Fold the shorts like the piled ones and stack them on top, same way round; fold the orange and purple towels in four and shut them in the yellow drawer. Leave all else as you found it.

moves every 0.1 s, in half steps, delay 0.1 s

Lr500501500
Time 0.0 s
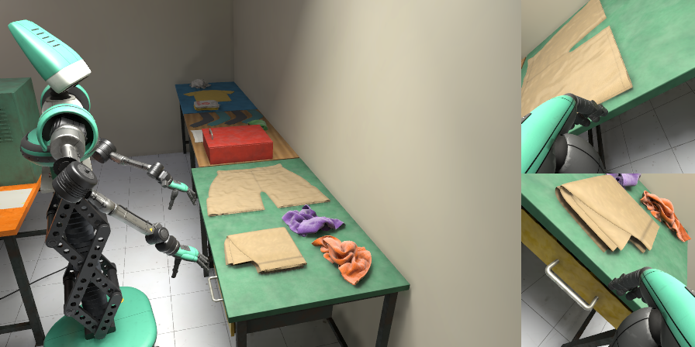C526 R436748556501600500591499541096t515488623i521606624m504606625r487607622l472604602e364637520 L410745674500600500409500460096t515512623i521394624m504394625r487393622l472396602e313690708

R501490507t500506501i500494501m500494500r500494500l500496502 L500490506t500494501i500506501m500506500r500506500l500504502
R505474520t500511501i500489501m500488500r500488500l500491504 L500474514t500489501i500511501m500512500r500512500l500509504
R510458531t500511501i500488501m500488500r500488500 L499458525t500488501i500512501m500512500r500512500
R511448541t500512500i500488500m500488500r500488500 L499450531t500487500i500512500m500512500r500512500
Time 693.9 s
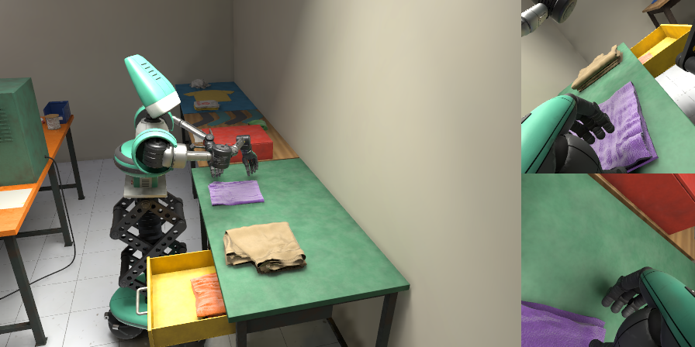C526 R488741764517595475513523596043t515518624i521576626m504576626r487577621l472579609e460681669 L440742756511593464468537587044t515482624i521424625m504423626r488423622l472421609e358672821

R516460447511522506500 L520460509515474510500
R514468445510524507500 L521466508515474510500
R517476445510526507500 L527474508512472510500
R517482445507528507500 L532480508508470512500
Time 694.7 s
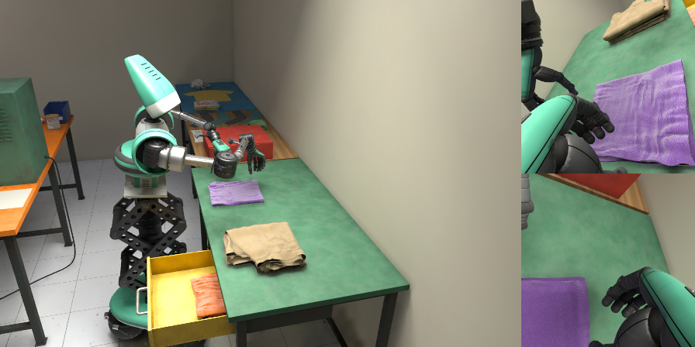C526 R495730741500599486549512587044t515517624i521576626m504576626r487577621l472579609e465679641 L453730761506599484430515570044t515483624i521424625m504423626r488423622l472421609e361672822

R520492445505528506500 L551492507507468513500
R520496448507528507500 L554494507505470511500
R521500453507528507500 L555498506504470510500
R521502455505528506500 L556500505503468509500
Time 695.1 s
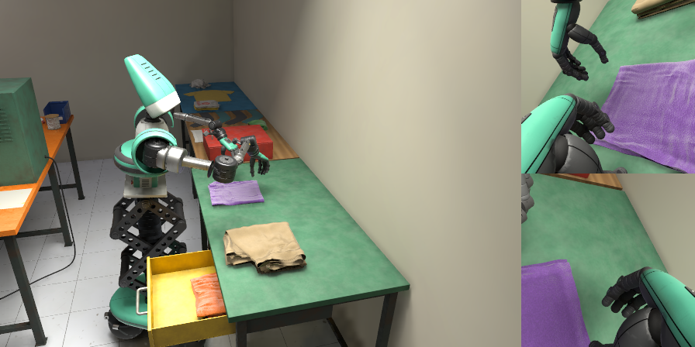C526 R500729729493599493566510575044t515517624i521576626m504576626r487577621l472579609e464680631 L464729763499599489415505553044t515483624i521424625m504423626r488423622l472421609e371680821

R518504458506528503500 L559502502501468507500
R518506458506528503500 L562504499500468506500e556524486
R517510459506526503500 L562506496498468507500
R515512464506526503500 L564508495500468508500
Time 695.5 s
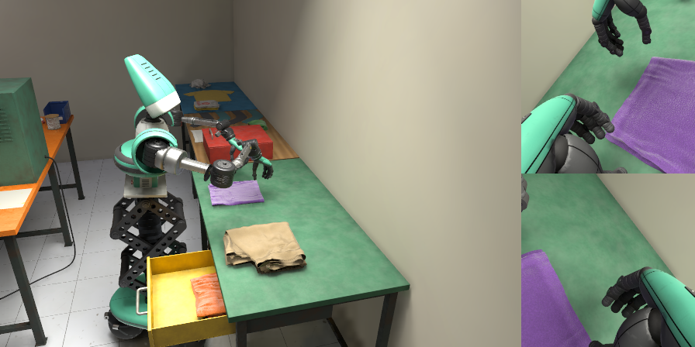C526 R504730721489599499579509560044t515517624i521576626m504576626r487577621l472579609e463681623 L477730763496599488405500531044t515483624i521424625m504423626r488423622l472421609e383686818

R512514472506526503500 L564510492500470508500
R512516478506524503500 L561512492500472506500
R509522483504518504500e496504490 L558524492501474504500
R505528487503512503500 L553534492501478504500
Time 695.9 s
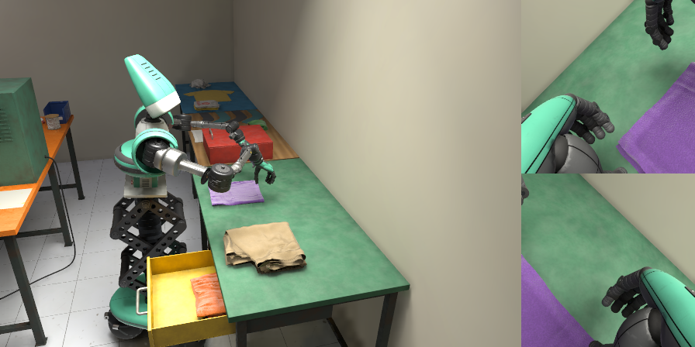C526 R507733715487599506589509545044t515517624i521576626m504576626r487577621l472579609e461683620 L490732762493599486401494510044t515483624i521424625m504423626r488423622l472421609e396691811

R503528492501508501500 L540534493501486504500
R502522496500506500500 L528526495501490501500
R501510499 L514514498
L503504497500498500500
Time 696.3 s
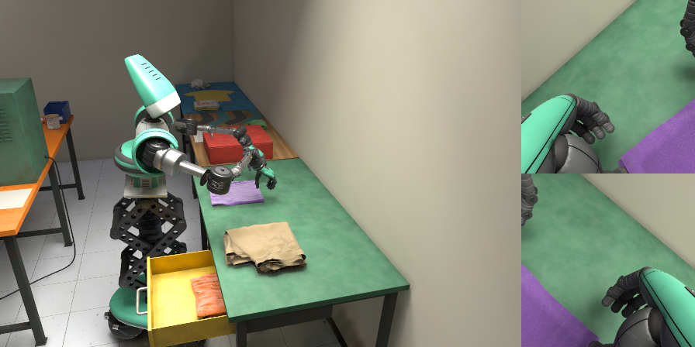C526 R507739714487599508591509540044t515517624i521576626m504576626r487577621l472579609e461685619 L498739760491599486400491499044t515483624i521424625m504423626r488423622l472421609e402694807

hold
hold
R499506499t500503500i500497500m500497500r500497500l500497500 L499508499t500496500i500503500m500503500r500503500l500504500
R499516499t500505499m500498499r500496500l500496500 L499516499t500495500i500502500m500502500r500504500
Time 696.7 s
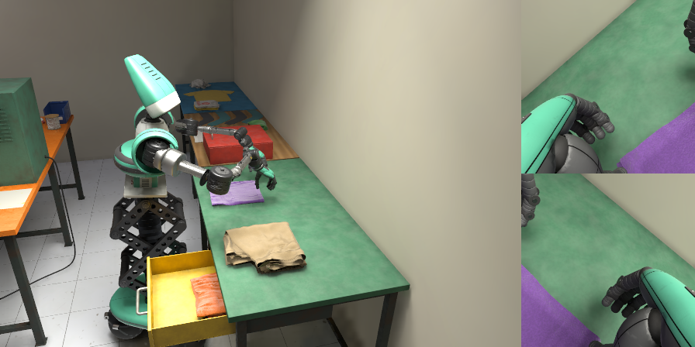C526 R507739714487599507591509540044t515517624i521576626m504576626r487577621l472579609e461685619 L498739760491599486400491499044t515483624i521424625m504423626r488423622l472421609e402694807

R497524500t501516498i500492499m500495499 L497524497t501485498i500507499m500504499
R496528498t500502500i500498500m500499500 L497530497t500498500i500501500m500501500
R496528498t501510499i500494499m500496500 L497532494t501490498i500506499m500504499
R496530498t499494501i500502500m500500501 L497530494t500506501i500499500m500501500
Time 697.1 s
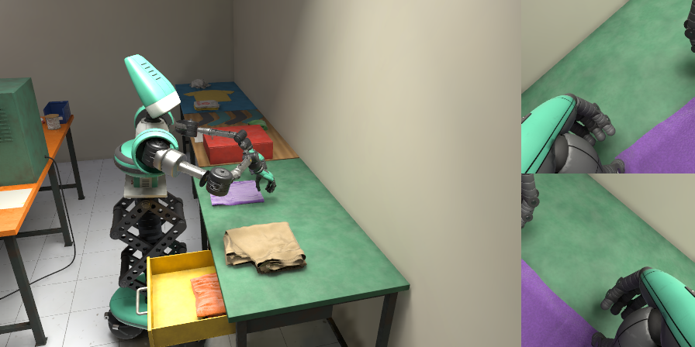C526 R507744713487599507591509540030t515526624i521571625m504573625r487573621l472575609e460687619 L498745760491599486400491499031t515474624i521428625m504427625r488427622l472425609e402696806

R496530498 L497530494
R496528498m500501500 L496530496
R496528498t500497500 L496530496
R496528498 L496532496e500504497
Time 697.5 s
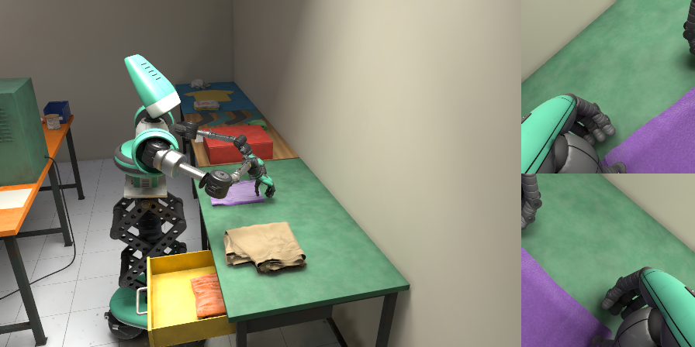C526 R506751713487599507591509540035t515522624i521572625m504572625r487573621l472575609e459690620 L497751758491599486400491499035t515478624i521428625m504428625r488427622l472425609e401699805

R497522497 L499524496
R497516497 L500514497
L499508499
hold
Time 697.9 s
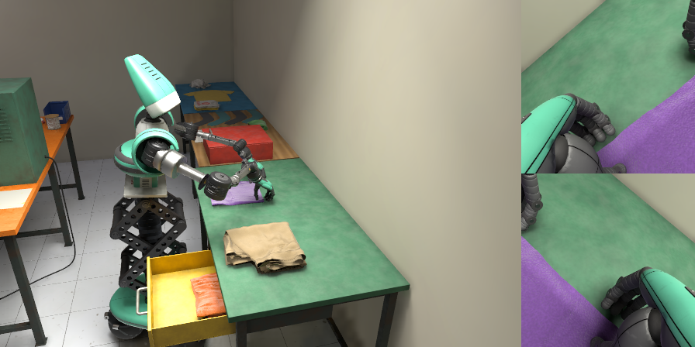C526 R505755713487599507591509540035t515522624i521572625m504572625r487573621l472575609e458691620 L497755758491599486400491499036t515479624i521428625m504428625r488427622l472425609e401699804

R500502500 Lm500499501
hold
Rt500502500i500498500m500498500r500498500l500497500 Lt500497500i500501501m500501501r500503500l500503500
R500506500t500504500i500496500m500496500r500495500l500495500 L499508499t500495500i500503501m500504501r500505500l500506500
R500508500l500495500 L497512500i500504500r500505500
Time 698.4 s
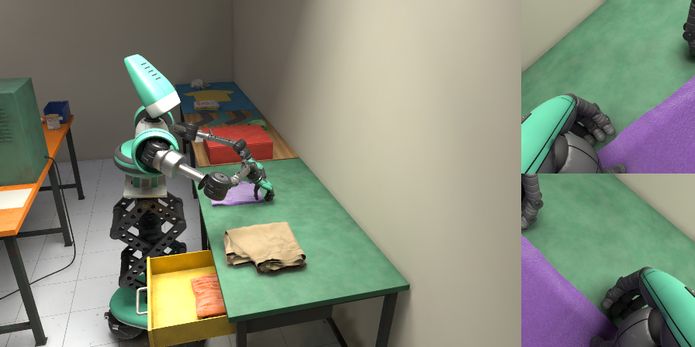C526 R506755713487599508591509540031t515523624i521569625m504570625r487570621l472571609e458692620 L497755758492599486400492499032t515477625i521429626m504430625r488431622l472429609e401699804

R497508500t500504500i500496500m500496500r500495500l500495500 Lt500495500i500506500m500505500r500505500l500505500
R496508498t500504500i500496500m500496500r500495500l500495500 L493512501t500495500i500506500m500505500r500505500l500505500
R496508498t500504500l500495500 L493512501t500495500i500505500r500505500l500505500
R496508498t500504500i500496500m500497501r500495500l500495500 L493510501t500494500i500506500m500504501r500505500l500505500
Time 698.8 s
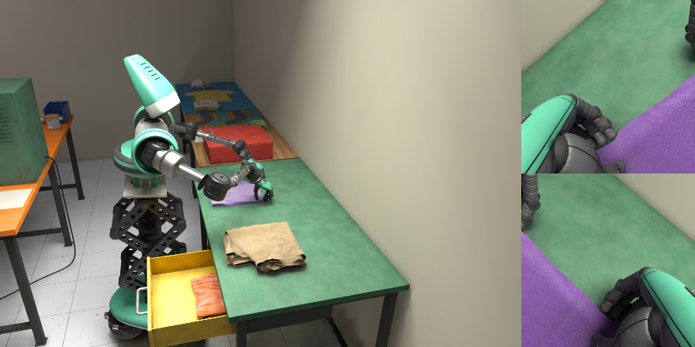C526 R505755712487599508591509540024t515526624i521565625m504565624r487564621l472565609e458692620 L496756758492599486400492499023t515474625i521435626m504436625r488437622l472435609e401699804

R494506497t500504500i500496500m500497501r500495500l500495500 L493510501t500494500i500506500m500504501r500505500l500505500
Rt500505500i500496500m500497501r500495500l501495500e500496494 L493510501t500494500i500507500m500504501r500505500l500505500
R497508497t500504500i500496500m500496500r500495500l501495500 L493512501t500499499i500508499m500505500r500505500l500505500
R494508497t500505500i500495500m500495500r500495500l500495500 L493512501i500510499m500506500r500506500l500505500
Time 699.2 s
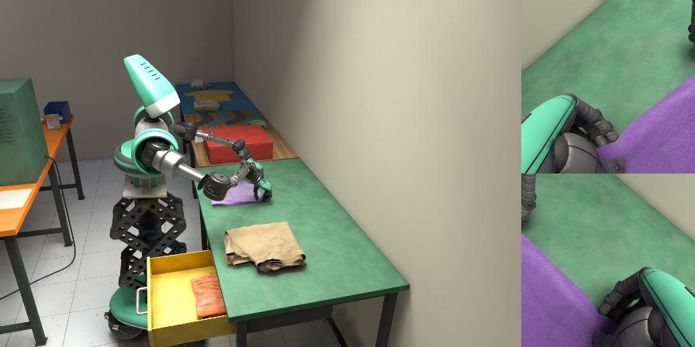C526 R504755712487599508591509540018t515529625i521562625m504562625r487559622l473560609e458691619 L496755758492599486400492499017t515471625i521438627m504440626r488442622l472440609e400699805

R494508497t500506500i500495500m500495500r500495500l500495500 L492512500i500505499m500506500r500506500l500505500
R494508497t500505500i500494500m500495500r500495500l500495500 L492510500m500505500r500506500l501505500
R494508497t500506500i500494500m500495500r500495500l500495500 L492510500m500506499r500506500l501505500
R494508497t500506500i500493500m500494500r500495500l500495500 L493510501m500506500r500506500l500505500
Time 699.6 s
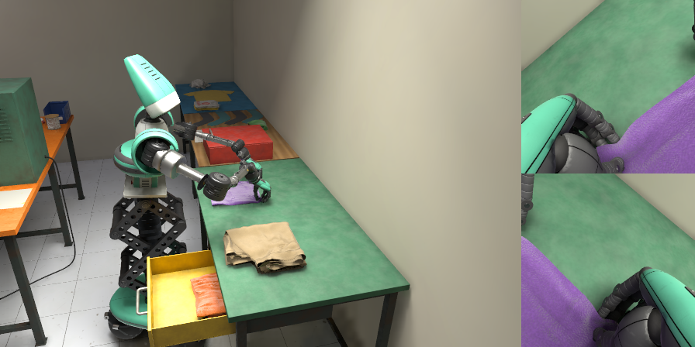C526 R503755712487599508591509540008t516534625i521557626m504557626r487553622l472554609e458691618 L495756757492599486400492499013t516471624i522440627m504446626r488449622l472446609e400699805

R494508497t499506499i500493499m500494499r500495500l500495500 L491510503t499501501m500506500l500505500
R494510497t499501499i500492498m500493499r500495500 L490510501m500506500
R496510496i500493498m500493499 Lt500492498i499509497m500503498
Ri500496499m500493499 Lt501477493i498517494m501506496
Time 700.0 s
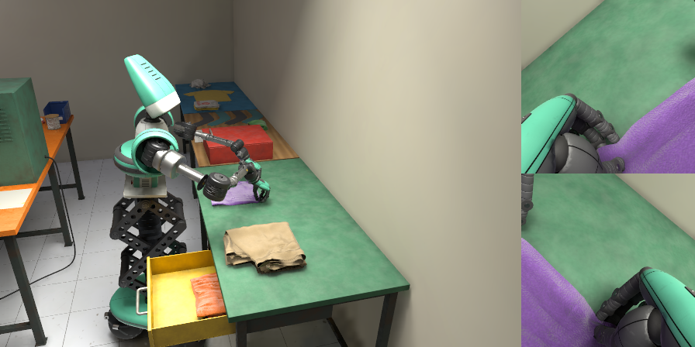C526 R502755712487599508591509540004t515534625i521553626m504553627r487547622l472549609e458691618 L494756757492599486400492499010t516471624i522441626m504451626r488453622l472451609e399699806

Rt500509498i499494498m500497498 Lt503465486i498523491m501509494
Rt502524492i498488495m501494496 Lt503464484i498523490m501510494
Rt504535484i498481491m501491494
Rt505538481i498479490m501488494 Lt502468485i499521491m502511495
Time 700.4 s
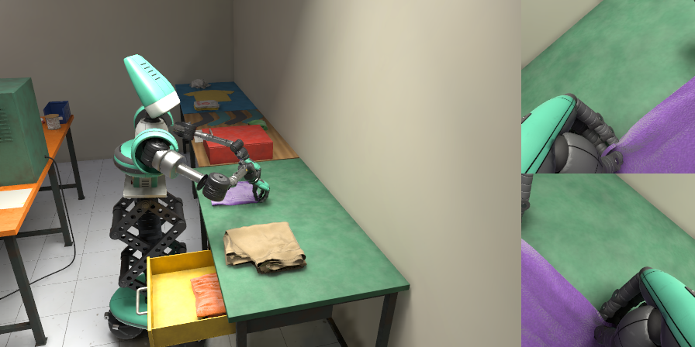C526 R502755711487599508591509540001t515536624i520552626m504552626r487547622l472549609e458691618 L493756757492599486400492499000t519464623i523446626m502452624r488453622l472451609e399699806

R503508497500502500500 Lt501468484
Lt501467484i497522490m503511495
Rt505537481i498478489 Lt502466484i498523490
Rm503488493
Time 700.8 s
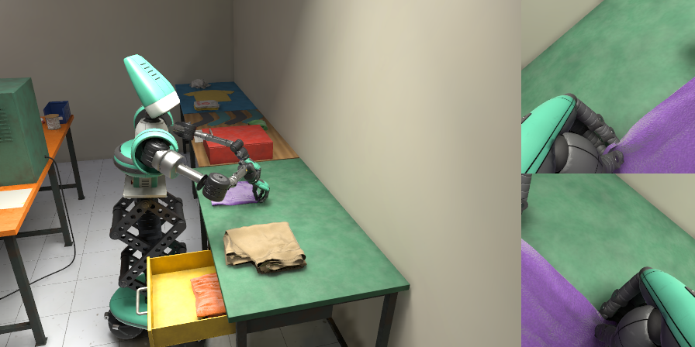C526 R502755711487599508591509540000t515537624i521552626m502552626r487547622l472549609e458691617 L493756757492599485400492499000t518465623i520446626m503453625r488454622l472451609e399699806

Rt505537481 Li498524489
Lt502465483
Li498524489
hold
hold
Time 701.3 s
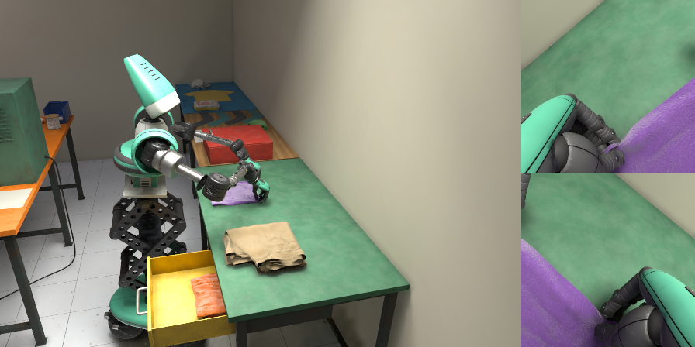C526 R502755711487599508591509540000t516537624i521552626m506552626r487547622l472549609e458691617 L493755757492599485400492499000t519465624i521447626m504452626r488454622l472451609e399699806

R501502499 L499506501i497524489
R501494499 L497498500t501464482
R500484500 L497488500
R499476499 L494478500
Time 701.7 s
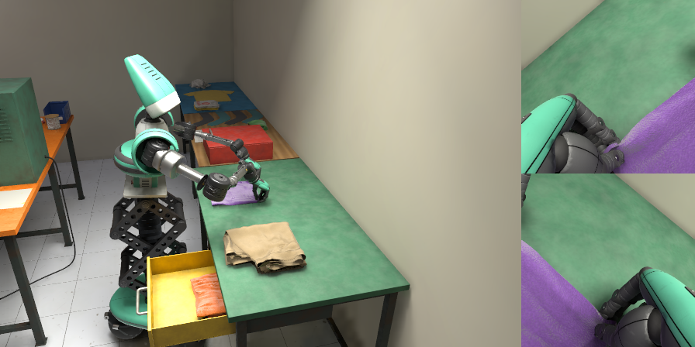C526 R502754711487599508591509540000t516538624i521552626m506552626r487547622l472549609e458691617 L493754757491599486400491499000t519464624i522447626m504452626r488454622l472451609e399699806

R496470498i498477489 L493472498t501467485i497523490m501511494
R493470498 L493470498t499475490i497518492m501508495
R493472498 L494470497t498483494i498514495m500506497
R494474500 L494472497t497482494
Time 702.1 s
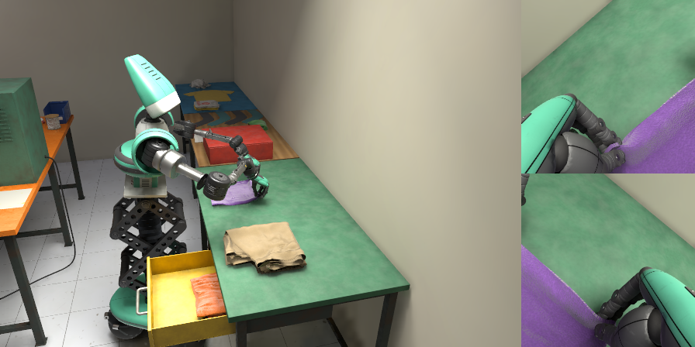C526 R500748711487599508591509539000t516538624i521552626m507552626r487547622l472549609e458689616 L492748757491599486400491499000t520465625i525450626m504452626r488454622l472451609e398697808

R494474500 L493474498
R490474498 L490474498
R487474498e502484493 L489474497
R487476495 L489476497
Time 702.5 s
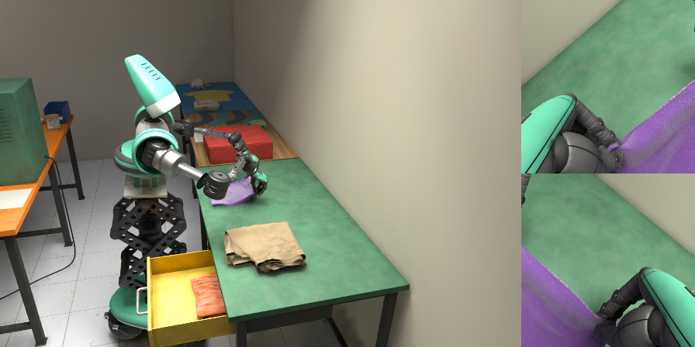C526 R498741711487599508592509539000t516538624i521552626m507552626r487547622l472549609e458686614 L490742756491599486400491499000t518465625i521448626m504452626r488454622l472451609e397695809

R490482495 L490480498
R493488498 L492486500
hold
L500498500
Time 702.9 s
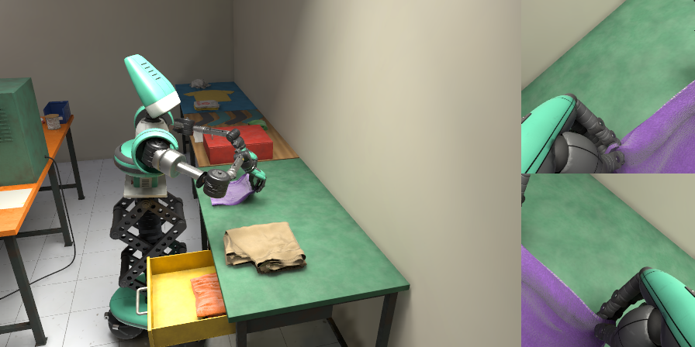C526 R497739710487599508591509539000t516538624i521552626m507552626r487547622l472549609e458685613 L488740756491599486400491499000t518465625i521448626m504452626r488454622l472451609e396694810

hold
hold
R496490498 L494488500
R490478498 L489478497
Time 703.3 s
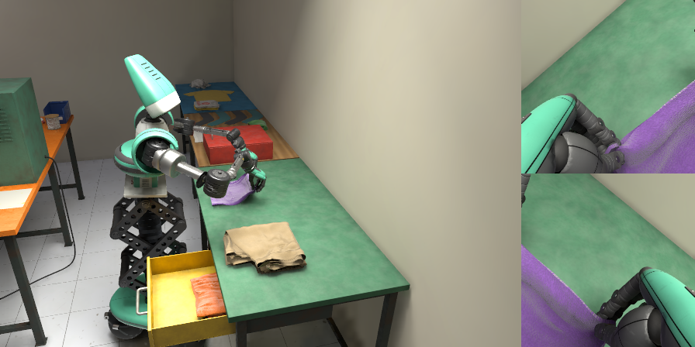C526 R497739710487599508591509539000t516538624i521552626m507552626r487547622l472549609e458685613 L488739756491599486400491499000t518465625i521448626m504452626r488454622l472451609e396694810

R486466497500500497500 L486466497500500497500
R482460495 L482460495
R483458494 L480458497500500497500
R485458495501500499500 L482458495
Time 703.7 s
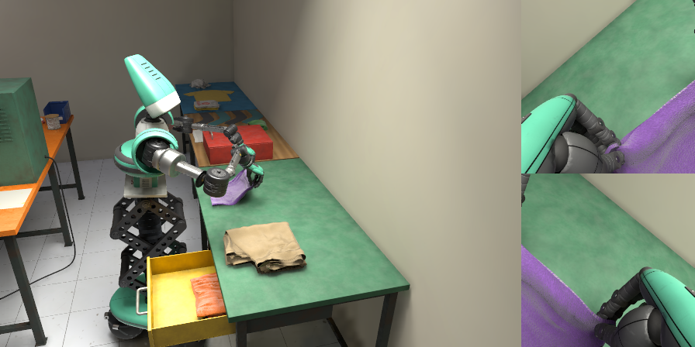C526 R494731709488599508592507539000t516538624i521552626m507552626r487547622l472549609e458682611 L485731755493599486400493499000t518465625i521448626m504452626r488454622l472451609e394691812

R483458497 L483458497500500497500
R483458497500498497500 L483458497e493478512
R482458495e500480492 L482458495
R482458495501500499500e500478492 L480458497500500497500
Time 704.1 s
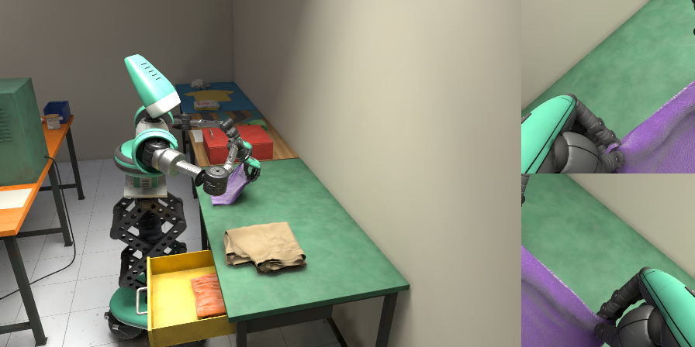C526 R490722709490599509591505540000t516538624i521552626m507552626r487547622l472549609e458679609 L481722754495599486400495499000t518465625i521448626m504452626r488454622l472451609e393687814

R483456497503500497500 L480456497
R483460497 L480458497500500497500
R485458495500500497500 L482456495
R482458495 L482458495500500497500
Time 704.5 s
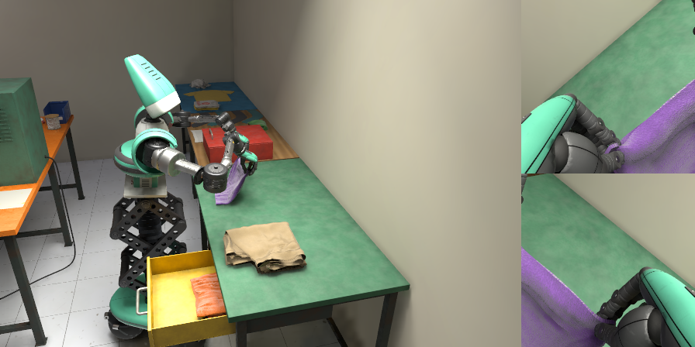C526 R486713708492599510592503540000t516538624i521552626m507552626r487547622l472549609e458676608 L477713753497599486400497499000t518465625i521448626m504452626r488454622l472451609e391684816

R485456495500500497500 L482458495
R485458495500500497500 L483456497500500497500
R486456497 L485456495
R487456498501500499500 L486456497500502497500
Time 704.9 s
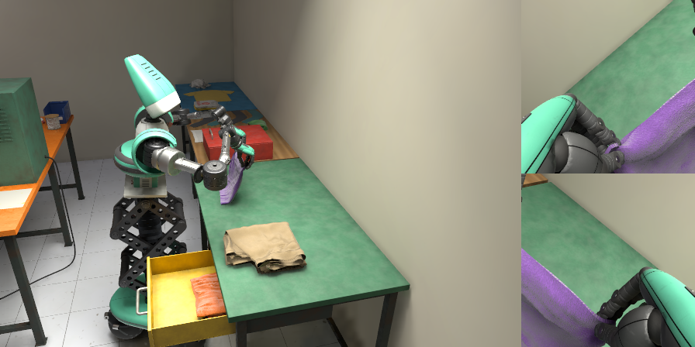C526 R483703707494599511592501540000t516538624i521552626m507552626r487547622l472549609e458672607 L473704753499599486400499499000t518465625i521448626m504452626r488454622l472451609e390681817

R490456498503500497500 L489456497500502497500
R492456497502500496500 L489456497500500497500
R490456495e501476501 L489454497499500496500
R492454497500500497500e501474499 L489456497499500496500
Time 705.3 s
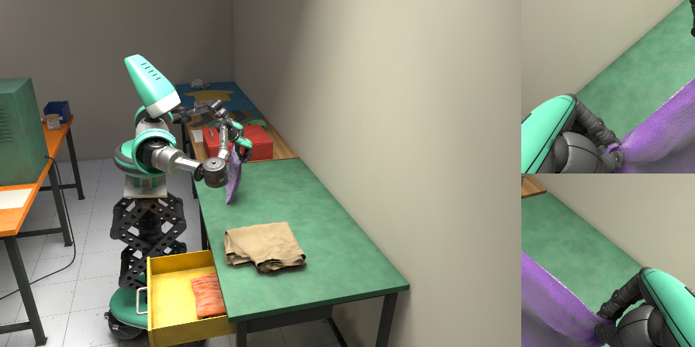C526 R481694706497599512592498540000t516538624i521552626m507552626r487547622l472549609e458668607 L471694752502599486400502499000t519465625i521448626m504452626r488454622l472451609e391679817

R493454498502500496500 L490454498500500497500
R493456498 L490456498500500497500
R496464498501500499500 L494464500500500497500
R496476498501500499500 L496476498
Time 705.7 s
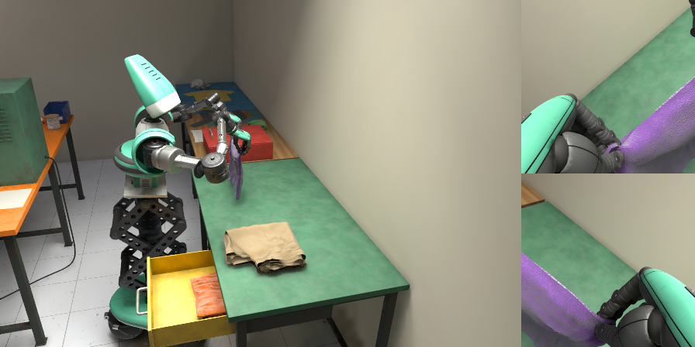C526 R480685706499599513592496540000t516538624i521552626m507552626r487547622l472549609e458665608 L469685752505599486400505499000t519465625i521448626m504452626r488454622l472451609e392676817

R499488499 L497486500
hold
L500500500
R500498500
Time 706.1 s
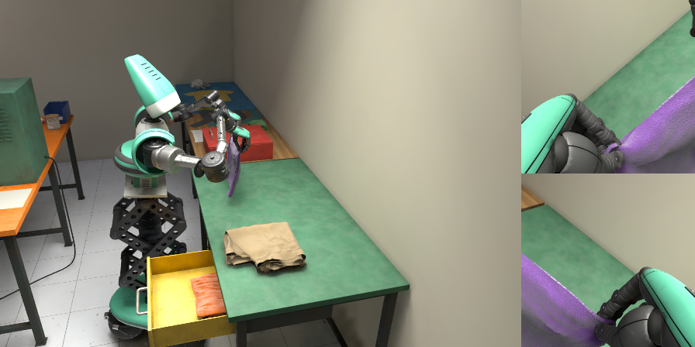C526 R480684706499599513592495540000t516538624i521552626m507552626r487547622l472549609e458664608 L469684752505599486400505499000t519465625i521448626m504452626r488454622l472451609e392675817

hold
hold
hold
hold
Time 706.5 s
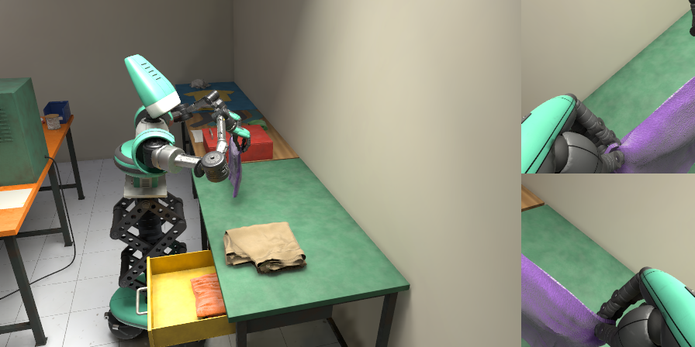C526 R480683706499599513592495540000t516538624i521552626m507552626r487547622l472549609e458664608 L469684751505599486400505499000t519465625i521448626m504452626r488454622l472451609e393675817

hold
hold
hold
hold
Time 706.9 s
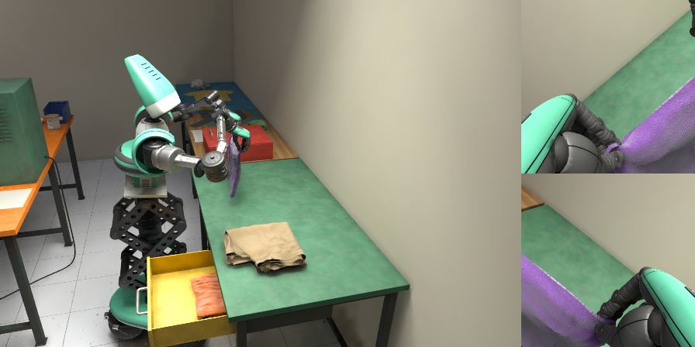C526 R480683706499599513592495540000t516538624i521552626m507552626r487547622l472549609e458664608 L469684751505599486400505499000t519465625i521448626m504452626r488454622l472451609e393675817

hold
hold
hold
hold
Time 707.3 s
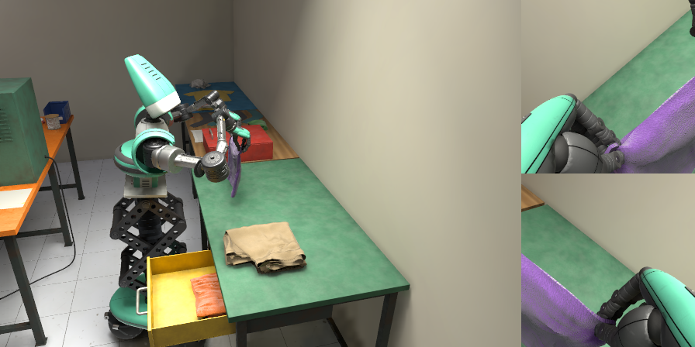C526 R480684706499599513592495540000t516538624i521552626m507552626r487547622l472549609e458664608 L469684751505599486400505499000t519465625i521448626m504452626r488454622l472451609e393675817

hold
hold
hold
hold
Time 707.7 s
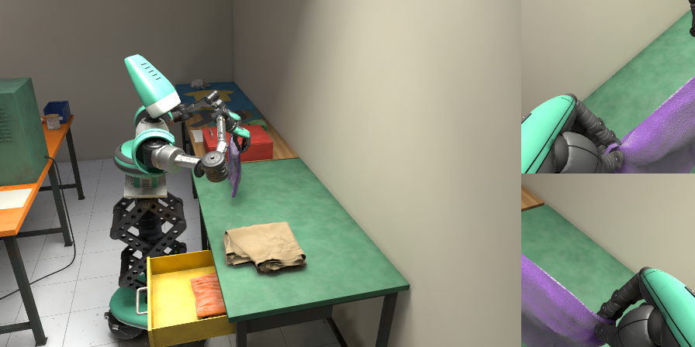C526 R480684706499599513592495540000t516538624i521552626m507552626r487547622l472549609e458664608 L469684751505599486400505499000t519465625i521448626m504452626r488454622l472451609e393675817

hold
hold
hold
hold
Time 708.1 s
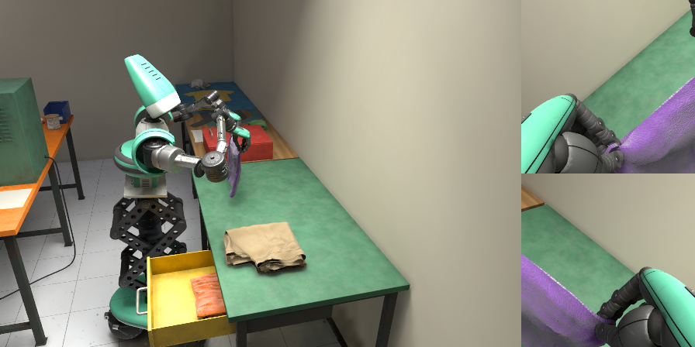C526 R480684706499599513592495540000t516538624i521552626m507552626r487547622l472549609e458664608 L469684751505599486400505499000t519465625i521448626m504452626r488454622l472451609e393675817

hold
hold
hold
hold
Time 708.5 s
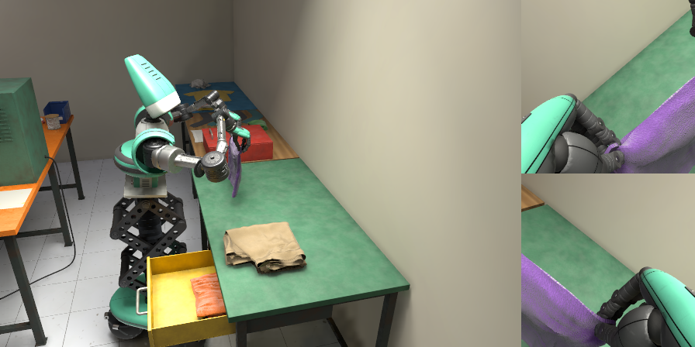C526 R480684706499599513592495540000t516538624i521552626m507552626r487547622l472549609e458664608 L469684751505599486400505499000t519465625i521448626m504452626r488454622l472451609e393675817

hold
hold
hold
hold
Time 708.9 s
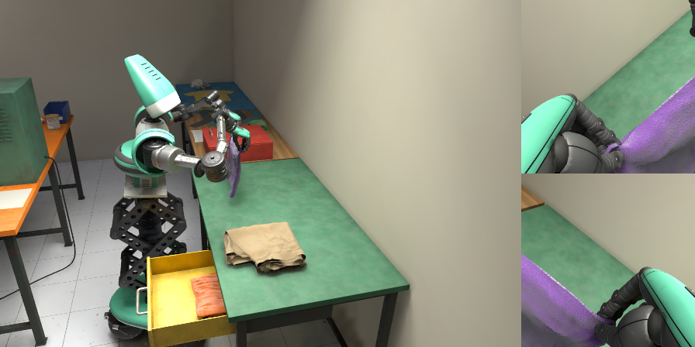C526 R480684706499599513592495540000t516538624i521552626m507552626r487547622l472549609e458664608 L469684751505599486400505499000t519465625i521448626m504452626r488454622l472451609e393675817

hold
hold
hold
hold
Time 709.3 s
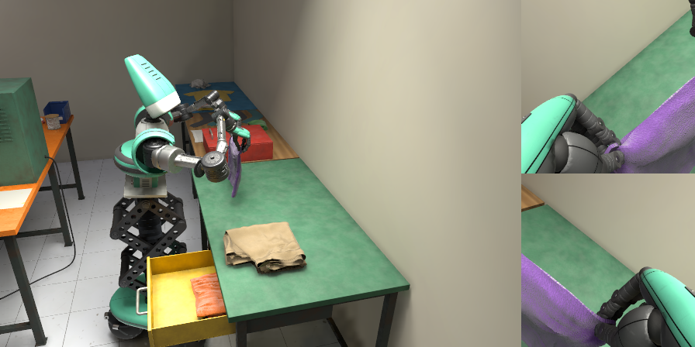C526 R480684706499599513592495540000t516538624i521552626m507552626r487547622l472549609e458664608 L469684751505599486400505499000t519465625i521448626m504452626r488454622l472451609e393675817

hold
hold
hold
B498498499
B492492495
